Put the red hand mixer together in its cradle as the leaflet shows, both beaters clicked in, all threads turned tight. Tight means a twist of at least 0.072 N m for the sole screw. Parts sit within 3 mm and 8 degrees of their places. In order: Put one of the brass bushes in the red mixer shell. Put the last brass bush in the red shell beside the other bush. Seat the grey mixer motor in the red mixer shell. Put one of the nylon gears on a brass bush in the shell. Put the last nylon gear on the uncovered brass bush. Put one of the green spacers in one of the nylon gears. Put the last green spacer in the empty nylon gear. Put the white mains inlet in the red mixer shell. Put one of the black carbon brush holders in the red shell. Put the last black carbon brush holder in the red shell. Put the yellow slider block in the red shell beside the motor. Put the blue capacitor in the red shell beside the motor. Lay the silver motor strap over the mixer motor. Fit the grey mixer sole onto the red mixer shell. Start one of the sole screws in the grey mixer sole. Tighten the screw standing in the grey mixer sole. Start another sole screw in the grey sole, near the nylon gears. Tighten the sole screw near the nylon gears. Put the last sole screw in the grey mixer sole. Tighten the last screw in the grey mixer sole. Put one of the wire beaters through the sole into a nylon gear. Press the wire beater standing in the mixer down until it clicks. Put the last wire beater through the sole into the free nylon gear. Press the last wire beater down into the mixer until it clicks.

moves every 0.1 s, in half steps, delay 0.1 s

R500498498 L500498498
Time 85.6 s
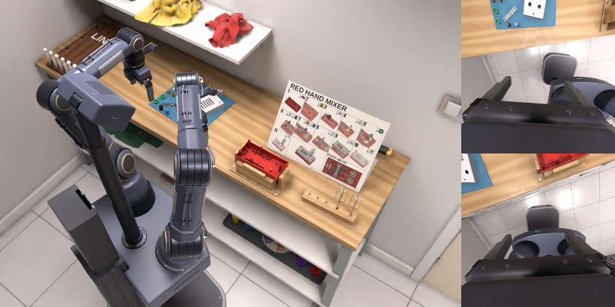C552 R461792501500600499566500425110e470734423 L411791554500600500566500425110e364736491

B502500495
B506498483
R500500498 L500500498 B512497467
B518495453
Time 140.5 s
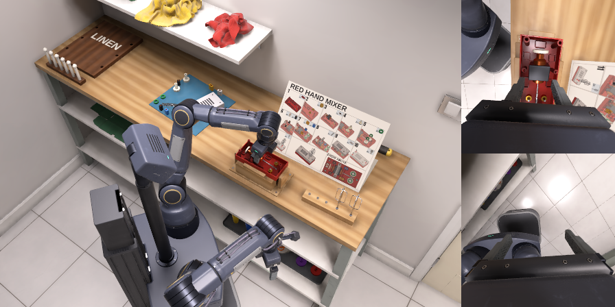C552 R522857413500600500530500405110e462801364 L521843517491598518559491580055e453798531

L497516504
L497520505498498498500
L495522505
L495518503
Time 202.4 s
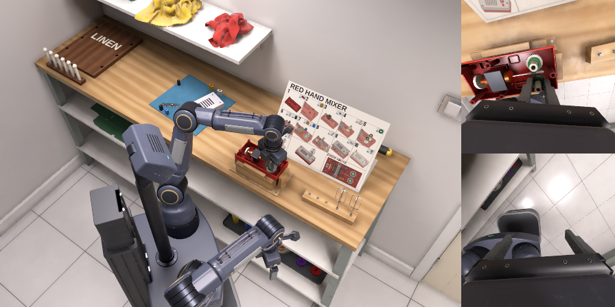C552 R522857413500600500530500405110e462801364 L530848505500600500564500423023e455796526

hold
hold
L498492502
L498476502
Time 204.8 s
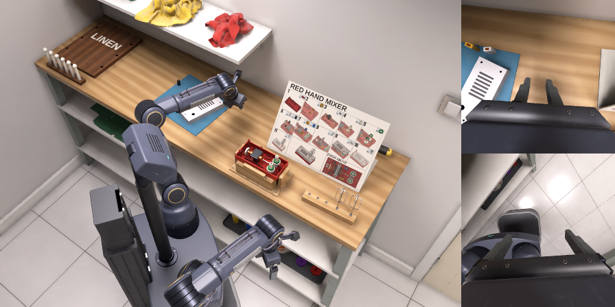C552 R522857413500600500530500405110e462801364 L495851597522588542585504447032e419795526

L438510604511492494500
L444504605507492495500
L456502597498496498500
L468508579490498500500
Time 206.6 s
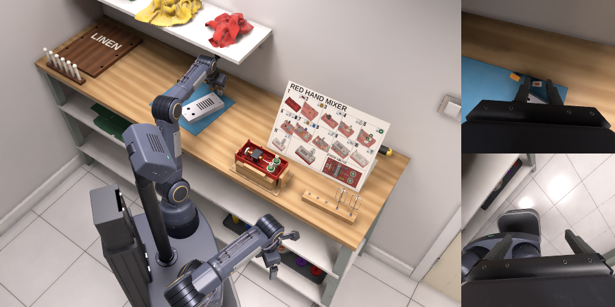C552 R522857414500600500530500405110e462801364 L479858630521590538588500453032e434797537

L497520504500494500500
L498524502
L498520500
L498512498
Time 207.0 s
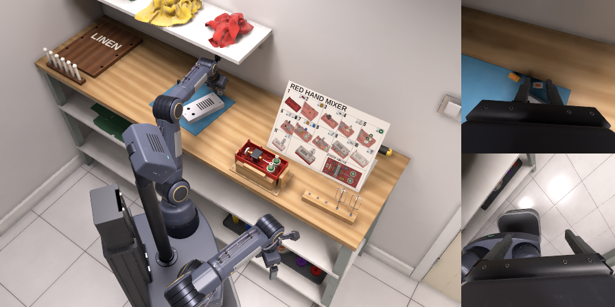C552 R522857414500600500530500405110e462801364 L479863630520590539589500455032e435798538

hold
hold
L500498500500500500485
hold
hold
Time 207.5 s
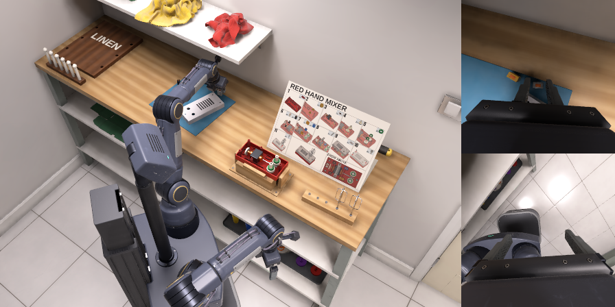C552 R522857414500600500530500405110e462801364 L479864630520590539589500455032e435798538

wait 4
L498498498500500500494
hold
hold
L500486500505500497500
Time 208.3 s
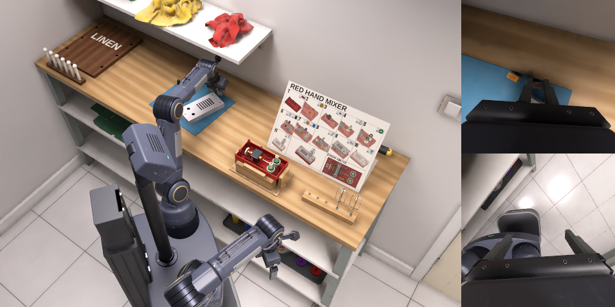C552 R522857414500600500530500405110e462801364 L479864630519590539589500455021e435798538

L503474495509500494500
L515464475515502489500
L530460451519506486500
L542456425519518488500
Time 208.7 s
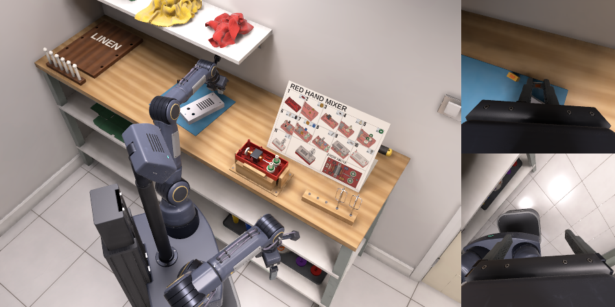C552 R522857414500600500530500405110e462801364 L481858627525585546589498454021e427795531

L546456405513532495500
L546458393510546502500
L545462391507554506500
L538466391506560509500
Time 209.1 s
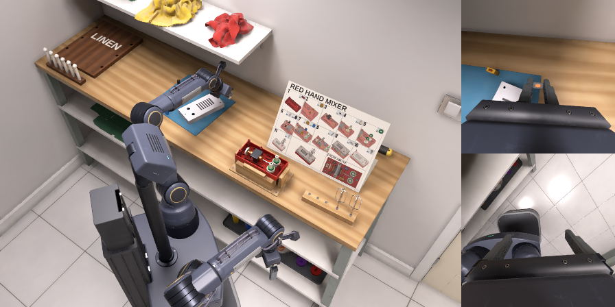C552 R522857413500600500530500405110e462801364 L491849606540580545573502432021e413795523

L533470397504562511500
L529474398504564511500
L527474395503568513500
L523474395502568513500
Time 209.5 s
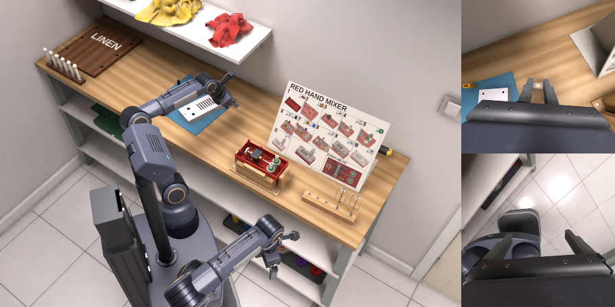C552 R522857413500600500530500405110e462801364 L498843584551582527534510407021e405797521

L523472388500570512500
L518470383500570512500
L514470380500568512500
L513468374498566512500
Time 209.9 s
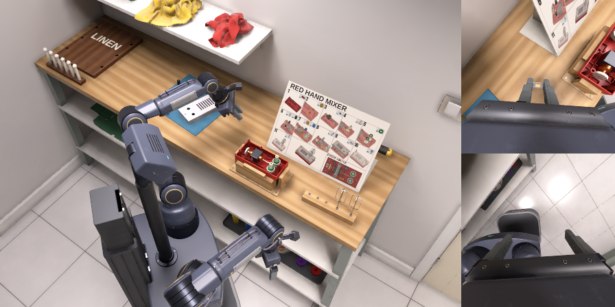C552 R522857413500600500530500405110e462801364 L503837559551586502482512402021e404798524

L510470380494556511500
L509476398492540509500
L507484418493526507500
L508502442493516507500
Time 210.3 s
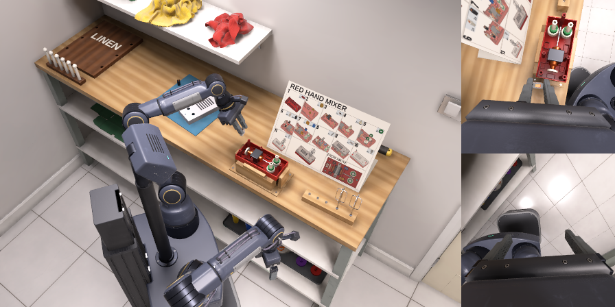C552 R522857413500600500530500405110e462801364 L505831535541589482448507415021e408797527

L507520465493510507500
L505530485495504505500
L501528496497502504500
L498524500498500502500
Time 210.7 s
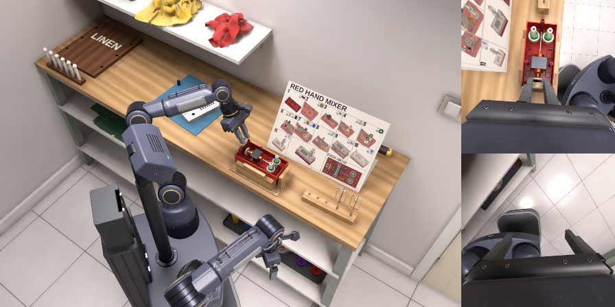C552 R522857413500600500530500405110e462801364 L506835528536590475442501418021e410797527

L500518502
L500518500
L498520500
L498524500
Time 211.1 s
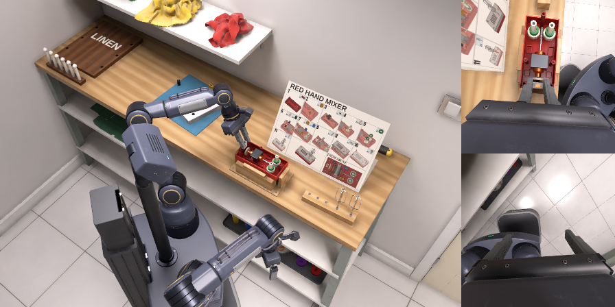C552 R522857413500600500530500405110e462801364 L506840528535590475442500418021e410797527

L498524500
L498514500
L498504500
hold
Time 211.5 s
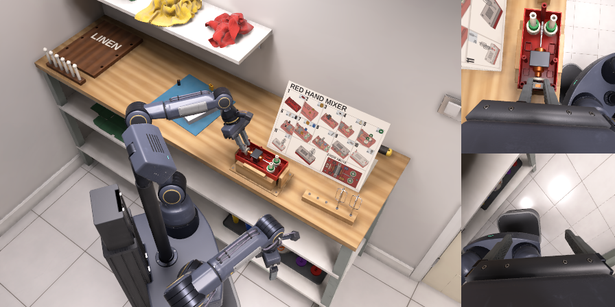C552 R522857413500600500530500405110e462801364 L506844529536590475442500418021e409797527

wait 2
L500500500
L500502502
L498504502
L498504500
L500504498
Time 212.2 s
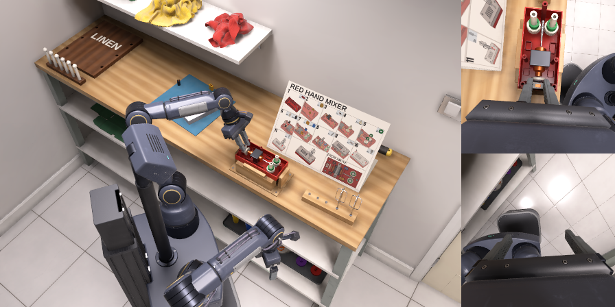C552 R522857413500600500530500405110e462801364 L506845529535590475442500418021e409797527

L500506500
L498506500
L498506500
L498506500
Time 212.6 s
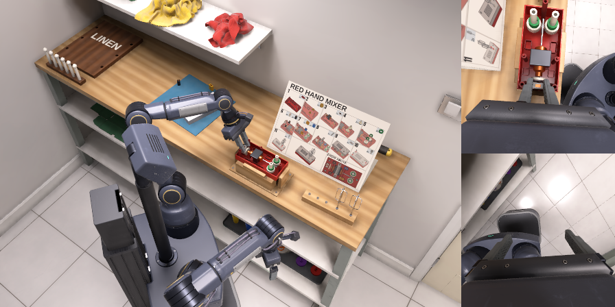C552 R522857413500600500530500405110e462801364 L506846529536590475442500418021e409797527

L498504500
hold
L500502500
hold
hold
L500500500
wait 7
L500500500500500500510
L500500500500500500505
hold
hold
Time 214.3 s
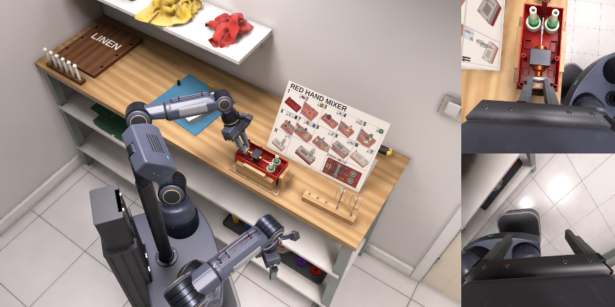C552 R522857413500600500530500405110e462801364 L506847529535590474442500418021e409797527

hold
hold
L498494500
L498482500
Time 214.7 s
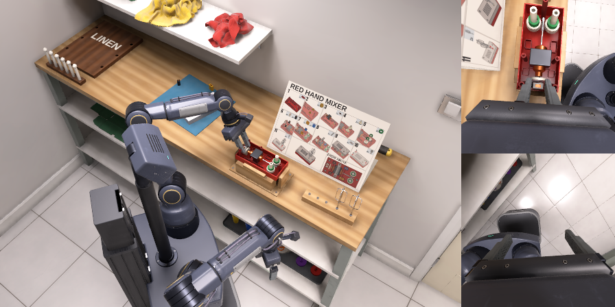C552 R522857413500600500530500405110e462801364 L506847529535590475442500418026e409797527

L498466500
L496448501
L486440509502500502500
L461448529503502505500
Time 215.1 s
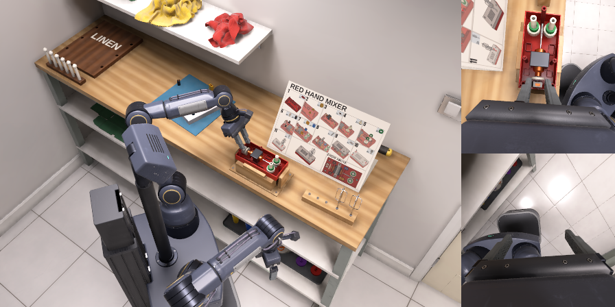C552 R522857413500600500530500405110e462801364 L506840529535590475442500418026e409797527

L439462547503502505500
L420476563505500505500
L408486571506500509500
L401494576506500511500
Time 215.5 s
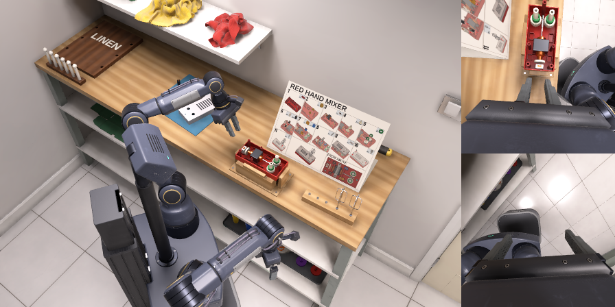C552 R522857413500600500530500405110e462801364 L494831538532592477442500419026e405798526

L403502576508502512497
L405506575508502510500
L403510574510502512500
L403512576510500512500
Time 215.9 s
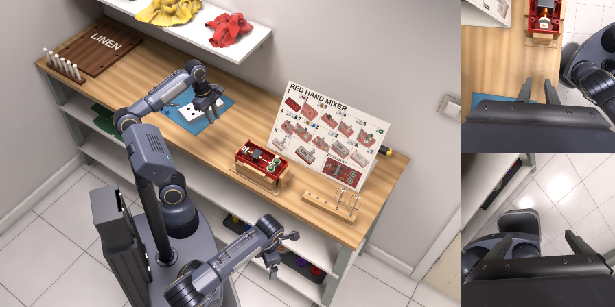C552 R522857413500600500530500405110e462801364 L471832557524595482441500419023e397800522

L405514575510500512500
L403518574509502514500
L406522573509502514500
L407524575510500512500
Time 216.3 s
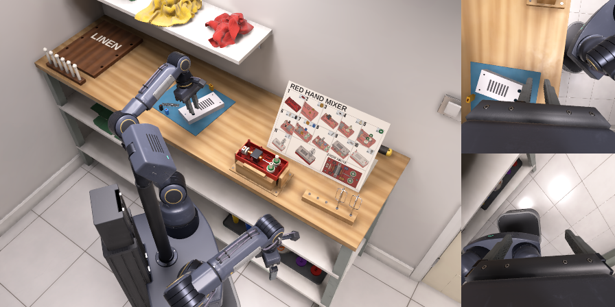C552 R522857413500600500530500405110e462801364 L450835573515598488440499420023e396800521

L407526575510500512500
L408532573510502512500
L410536571510502512500
L412544570508502510500e515498517
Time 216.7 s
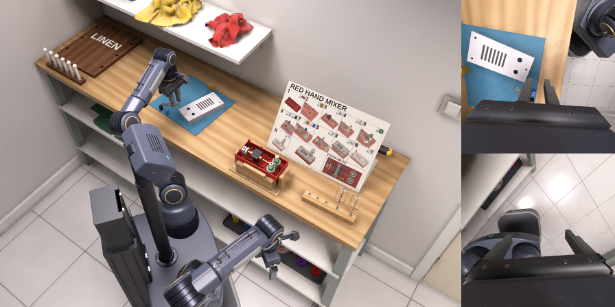C552 R522857413500600500530500405110e462801363 L429842589507600494440499420023e399799522

L419550567508500510500e514500521
L436554554507500507500e512502521
L456556538505502505500e505502515
L478546520e498502508
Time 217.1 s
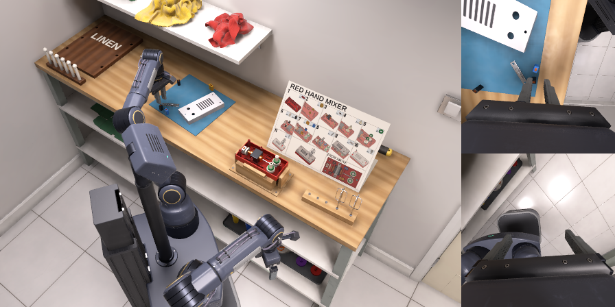C552 R522857414500600500530500405110e462801364 L413853602501600498439499420023e401800526

L492534509504500503500e498502502
L500518502
hold
hold
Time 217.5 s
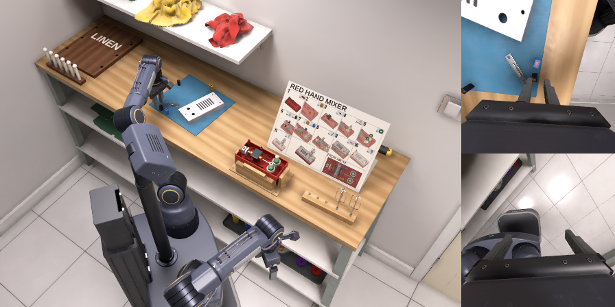C552 R522857414500600500530500405110e462801364 L411859604500600500439499421023e400800527

L504502503500496498500
L507508507502490498500
L507512507502490500500
L505514505500494500500
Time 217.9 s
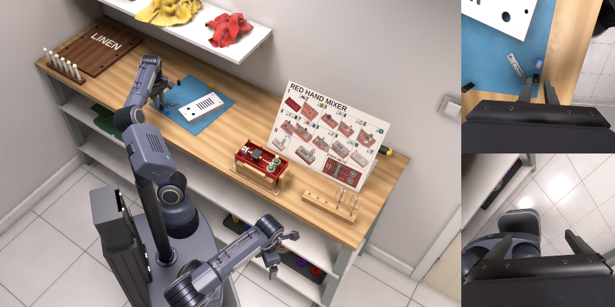C552 R522857414500600500530500405110e462801364 L412860605500600500443500418023e402800527

L504514503
L502514500
L500508498
hold
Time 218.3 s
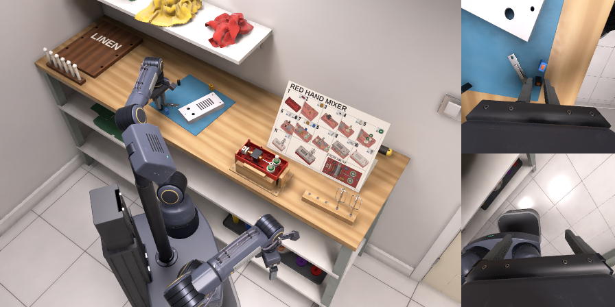C552 R522857414500600500530500405110e462801364 L413864606500600500444500417023e402800528

hold
L500498500500498500487
hold
hold
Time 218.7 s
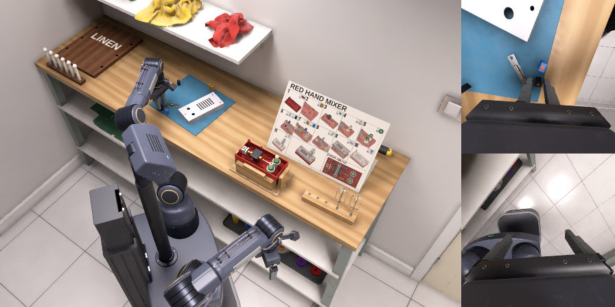C552 R522857414500600500530500405110e462801364 L413864606500600500445500417023e402800528

hold
hold
L498500498500500500495
hold
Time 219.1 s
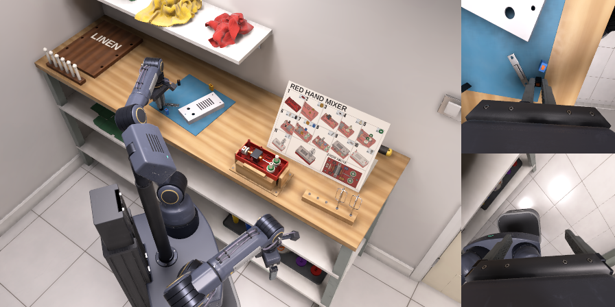C552 R522857414500600500530500405110e462801364 L413864606500600500445500417013e402800528

hold
hold
hold
L500482498
L505460495500496500500
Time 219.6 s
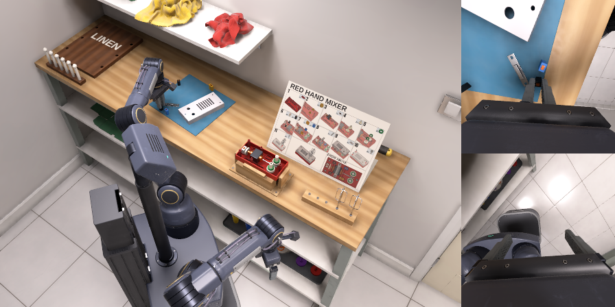C552 R522857414500600500530500405110e462801364 L413862605500600500445500417013e402800528

L526438481502488500500
L550426465500480500500
L569430451498474500500
L584438439498468500500
